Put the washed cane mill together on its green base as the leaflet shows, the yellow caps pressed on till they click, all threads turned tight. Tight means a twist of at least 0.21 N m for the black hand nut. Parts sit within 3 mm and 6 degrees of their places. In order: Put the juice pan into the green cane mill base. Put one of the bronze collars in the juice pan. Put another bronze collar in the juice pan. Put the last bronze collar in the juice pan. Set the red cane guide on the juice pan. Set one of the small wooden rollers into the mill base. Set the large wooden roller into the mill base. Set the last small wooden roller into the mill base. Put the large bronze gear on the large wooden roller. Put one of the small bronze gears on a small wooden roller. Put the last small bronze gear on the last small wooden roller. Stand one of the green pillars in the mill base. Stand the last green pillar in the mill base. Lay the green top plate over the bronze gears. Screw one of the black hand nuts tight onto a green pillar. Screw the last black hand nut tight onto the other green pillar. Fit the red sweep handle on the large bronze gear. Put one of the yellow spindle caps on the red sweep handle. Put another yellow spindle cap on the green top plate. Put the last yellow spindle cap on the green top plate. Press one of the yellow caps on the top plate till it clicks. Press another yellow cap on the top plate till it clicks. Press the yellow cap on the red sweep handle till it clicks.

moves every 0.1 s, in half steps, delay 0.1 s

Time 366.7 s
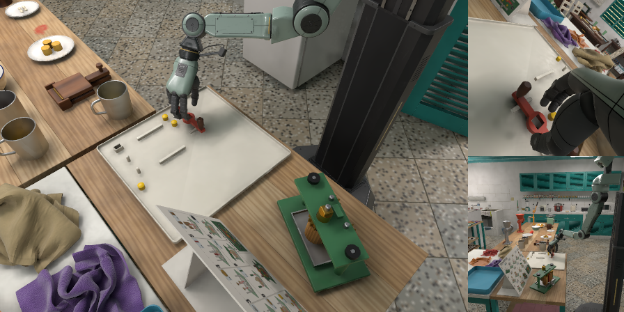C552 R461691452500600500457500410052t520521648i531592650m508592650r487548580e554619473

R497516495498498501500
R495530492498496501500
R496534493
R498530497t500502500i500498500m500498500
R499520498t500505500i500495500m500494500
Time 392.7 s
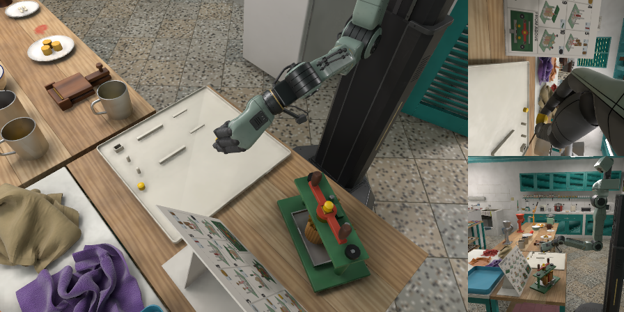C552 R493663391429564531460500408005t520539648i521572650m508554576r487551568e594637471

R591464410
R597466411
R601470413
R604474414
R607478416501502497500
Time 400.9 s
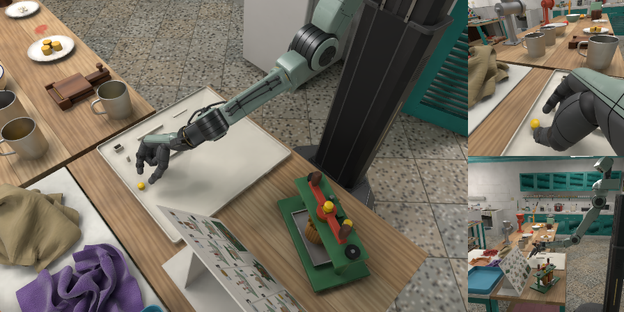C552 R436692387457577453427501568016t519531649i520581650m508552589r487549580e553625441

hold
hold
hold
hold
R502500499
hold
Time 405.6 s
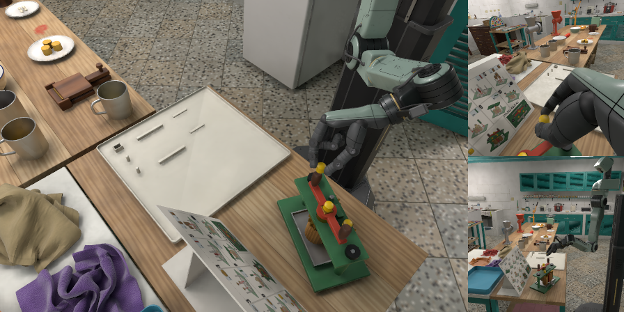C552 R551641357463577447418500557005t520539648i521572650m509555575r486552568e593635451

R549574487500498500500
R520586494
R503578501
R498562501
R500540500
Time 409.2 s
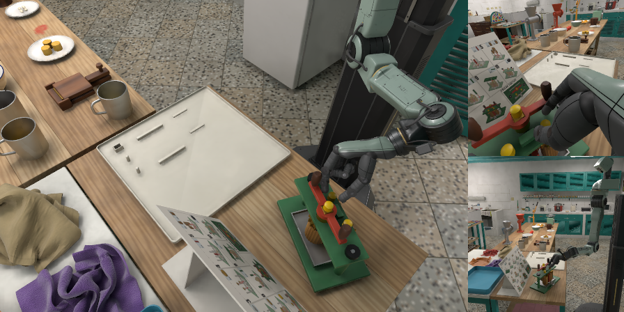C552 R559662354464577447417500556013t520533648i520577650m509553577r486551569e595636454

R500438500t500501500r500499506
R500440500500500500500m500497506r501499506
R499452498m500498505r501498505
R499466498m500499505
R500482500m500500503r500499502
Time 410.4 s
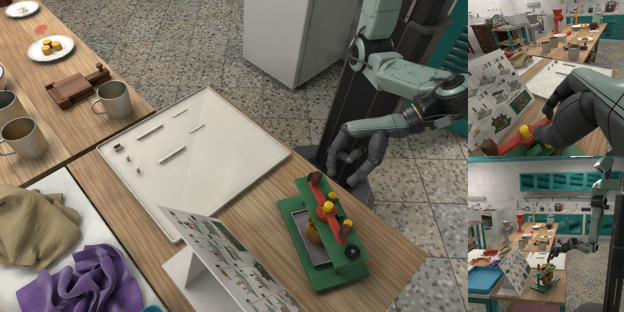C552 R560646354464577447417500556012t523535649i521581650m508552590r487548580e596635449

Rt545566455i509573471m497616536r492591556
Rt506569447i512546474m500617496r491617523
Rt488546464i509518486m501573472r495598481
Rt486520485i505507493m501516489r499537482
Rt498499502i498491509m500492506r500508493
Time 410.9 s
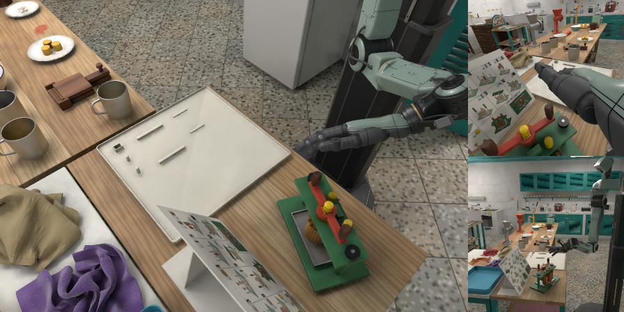C552 R559646354464577447417500556034t578618592i532666623m505676629r478658630e596635450

Rt497484511i490457528m499445524r501470518
Rt487468515i489415532m500395500r504419515
Rt472453510i494406518m502393462r508389475
Rt461446498i499437502m504431444r508413444
Rt471463493r505462443
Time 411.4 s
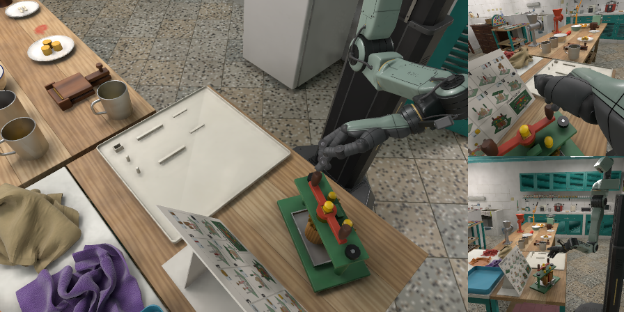C552 R560646354464577447417500556000t559593605i522591654m505575634r482586638e596635449

Rt481478492i500493498
Rt490493495i500498500m500499493r500500491
R498500501502498499500t494498496r500500497
R500506500509494499500t498500498i500497499
R500514500518486498500t498500498i500499500
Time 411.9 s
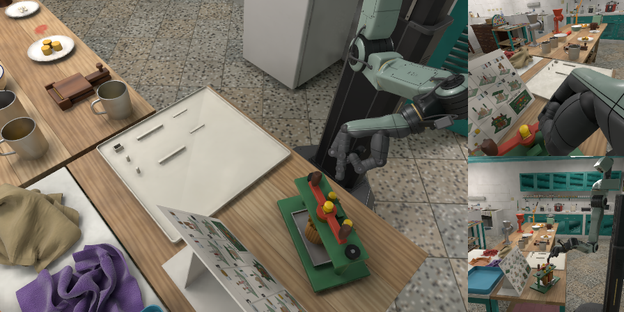C552 R559646354464577447417500556000t529553599i523559649m508553591r487548581e596635450

R501522497527480497500
R501526497533476500500
R502528499534472502500
R503528498534470504500
R503528498534470509500
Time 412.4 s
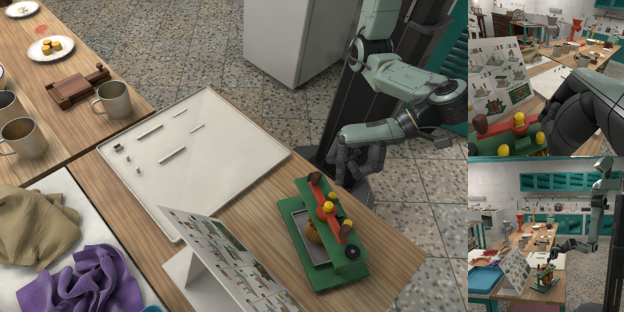C552 R560653354474589463408488537000t527553597i523558649m508553590r487548580e595635449

R503528498534470511500
R503530498532470513500
R503528498530470514500
R504522499522476512500
R504514499513482508500
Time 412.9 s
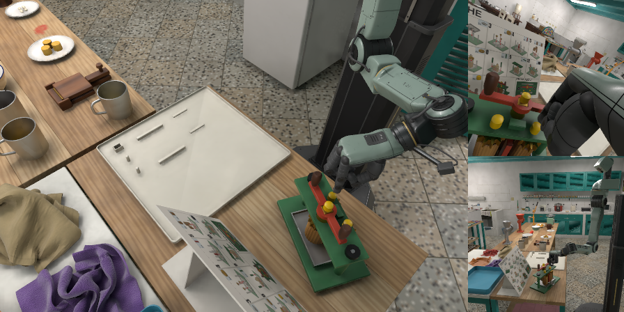C552 R561661355471595485404471503000t527553597i523558649m508553590r487548580e595635450

R503508501508490505500
hold
hold
R500506500497500499500
R499514503
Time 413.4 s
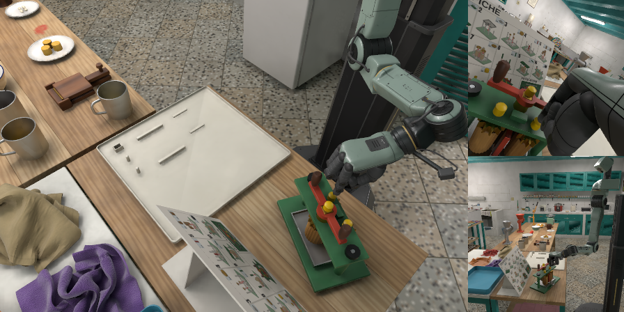C552 R561663355468594489406468493000t527553597i523558649m508553590r487548580e595635451

R501520504
R502522503
R501530502
R501536502
Ri500498499
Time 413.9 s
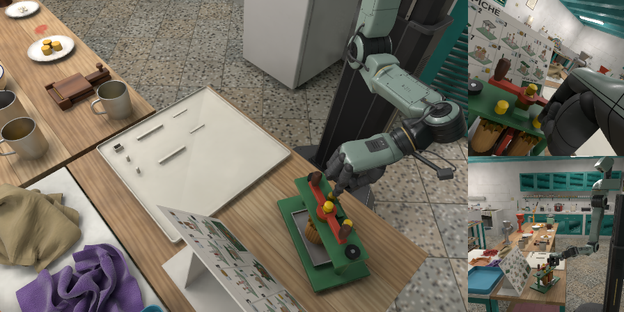C552 R562665355467594487406466494000t527553597i523559649m508553590r487548580e595635452

hold
R496534501
Ri501496499
R498530501
R496508501
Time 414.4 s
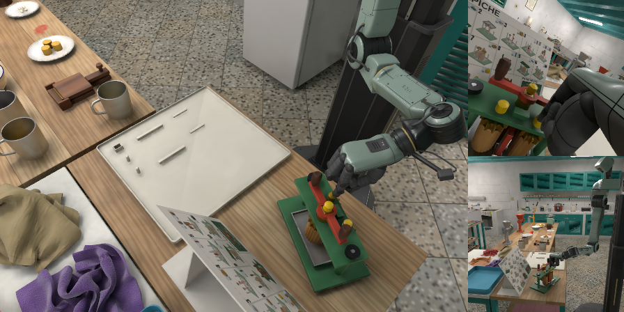C552 R562665355467593486406466494000t527553597i523559649m508553590r487548580e595636452

R492484498
R495464489i500495498
R505456478i500499499
R517484446i500501500
R524516415i500502501
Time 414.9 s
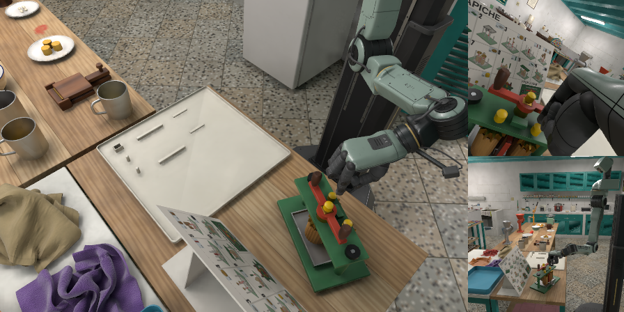C552 R562659352469594488406468493000t527553597i524555648m508553590r487548580e596635449

R521524419
R515518445
R506508477
R503500498
hold
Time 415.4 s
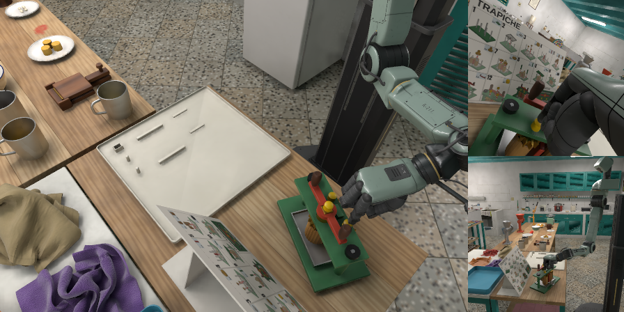C552 R566663336468594489406467493000t527553596i523558649m508553590r487548580e599631433

R500500500
hold
hold
R499508503
R499516503
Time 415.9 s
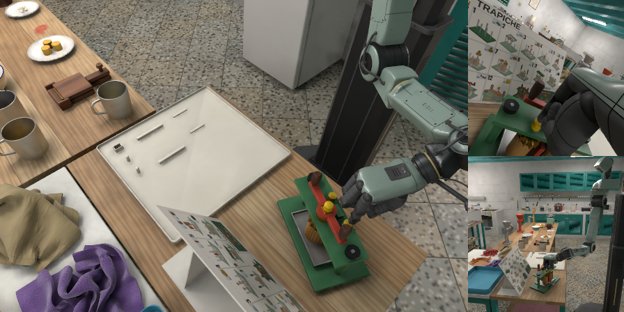C552 R567663336469594488406468493000t527553596i523558649m508553590r487548580e599631434

R501520502
R503522501
R503530501
R502536499i500498499
R500536500
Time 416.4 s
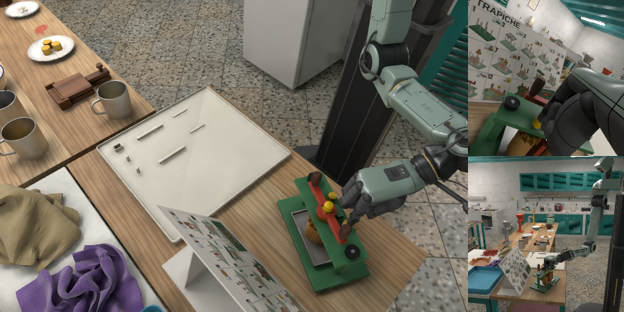C552 R567665337468594487406467494000t527553596i523560650m508553590r487548580e599631434

R497536499i500496499
Ri501493498
Ri501494498
R496532501
R493510500i501494498
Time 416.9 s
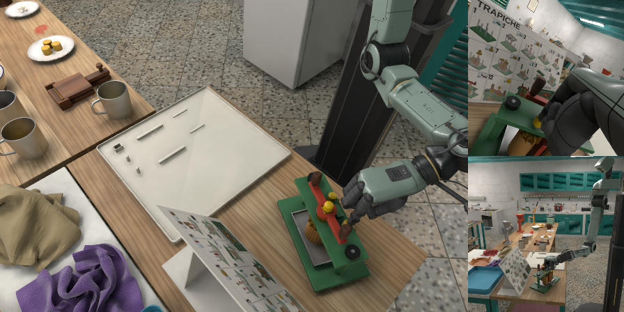C552 R567665336467593487406466494000t527553597i523561650m508553590r487548580e599631434

R490486499i500496499
R493464500i500496499
R492450505i500499500
R468456523i500501500
R444470534
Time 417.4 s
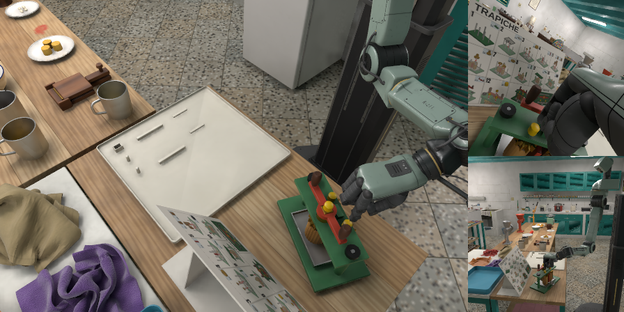C552 R565659337469594488406468493000t527553596i523556648m508553590r487548580e598631434

R445484529
R462490518i500502501
R482496509
hold
Ri499500500
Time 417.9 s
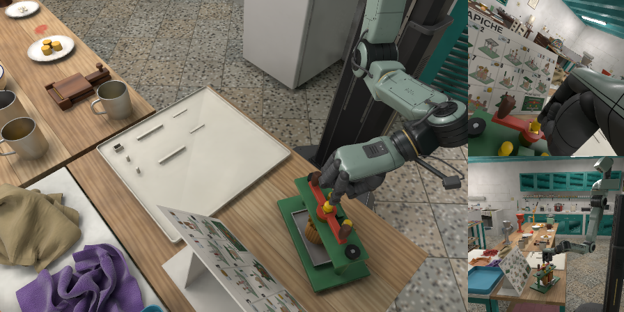C552 R554654343469594488406468493000t527553597i523557649m508553590r487548580e595633439

hold
R500502500
R501508502
R504514502
R504518502
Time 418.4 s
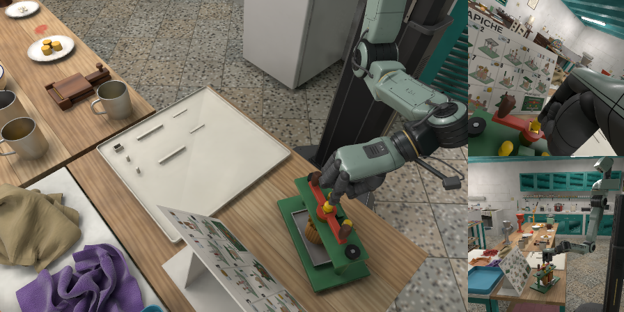C552 R555654343469594488406468493000t527553596i523558649m508553590r487548580e595633439

R504522502i500499500
R503530501
R501536502
R500536500i501496499
hold
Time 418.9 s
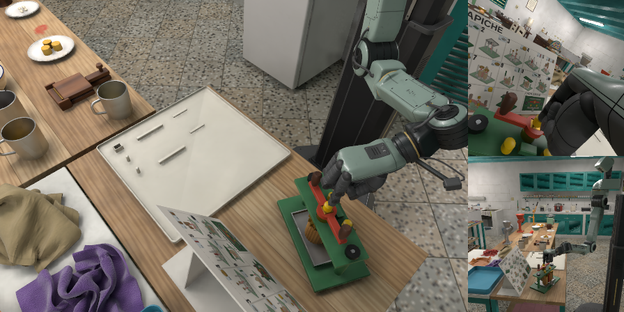C552 R556655343467593486406466494000t527553596i522562650m508553590r487548580e595633440

Ri501493498
Ri501492498
R496530501
R493510500i501492497
R491484501
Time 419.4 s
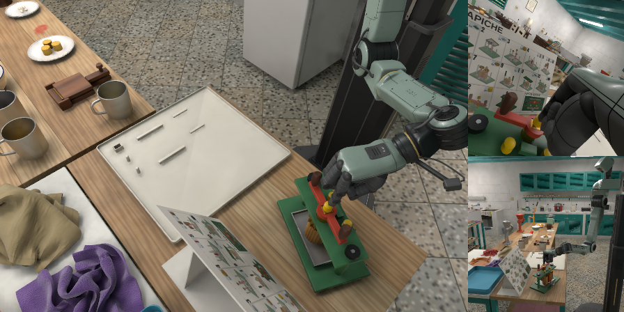C552 R556656343467593487406466494000t527553596i523560650m508553590r487548580e595633440

R491456504502498496500i501494498
R486438511502494496500i500499500
R458454534505484490500i500501500
R427480557508474483500i500503501
R415494564508470483500i500502501
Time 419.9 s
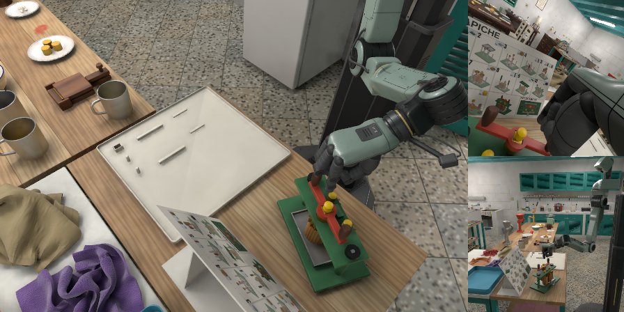C552 R549645348475596488405473484000t527553597i524555648m508553590r487548580e593633441

R421494558509472485500
R431494555510474486500
R432496554510474489500
R429496553510474489500
R428496554511474488500
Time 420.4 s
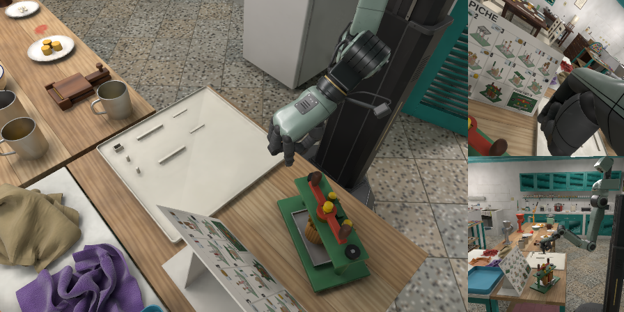C552 R529644364492599493410489457000t527553596i524557649m508553590r487548580e587636453

R435496550512476490500
R449496538510480493500
R471498521505488497500
R491500508
hold
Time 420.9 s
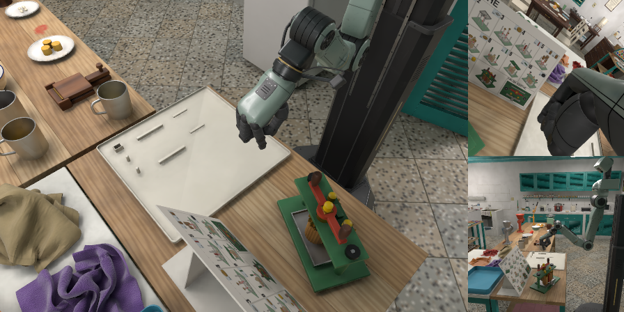C552 R516643375500600499419500441000t527553596i524557649m508553590r487548580e580635453

hold
hold
Rt500500503i499505501
Rt499497523i497523505
Rt496476547i496540505
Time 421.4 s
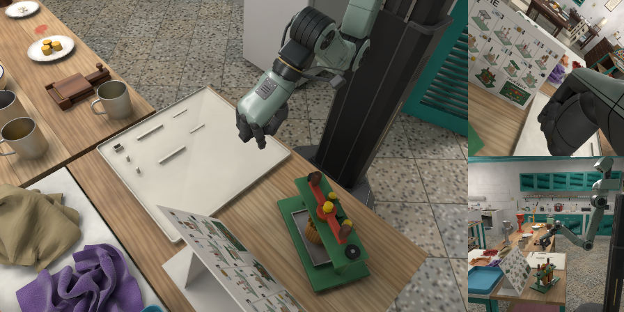C552 R516643375500600499419500441000t527553598i523559649m508553590r487548580e580635453

Rt493449548i497553501
Rt494438528i499548495
Rt497458508i500531494
Rt499479499i500515496
Rt500493499
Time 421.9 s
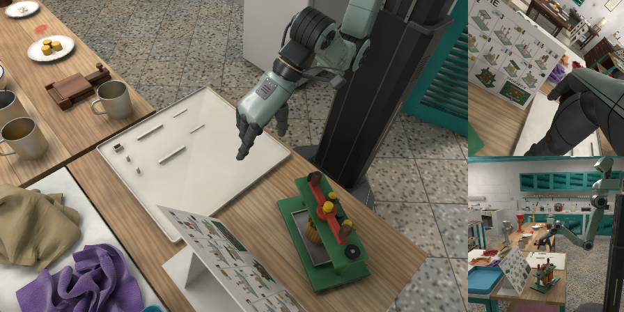C552 R516643375500600500419500441076t520492649i520620650m508553590r487548580e580635453

Rt500496499
hold
hold
hold
hold
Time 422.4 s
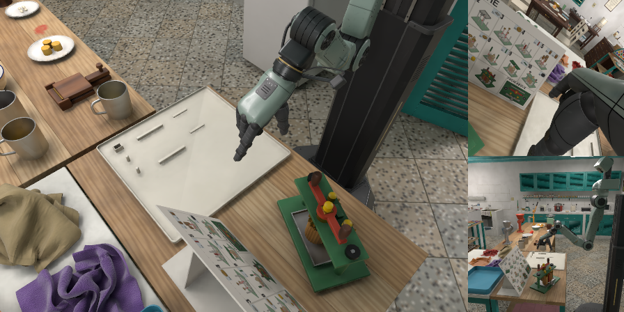C552 R516643375500600500419500441083t520487647i520625648m508553590r487548580e580635453

hold
hold
hold
hold
hold
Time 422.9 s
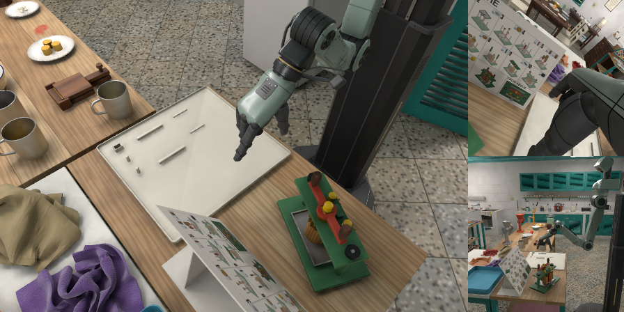C552 R516643375500600500419500441083t520487647i520625648m508553590r487548580e580635453

done
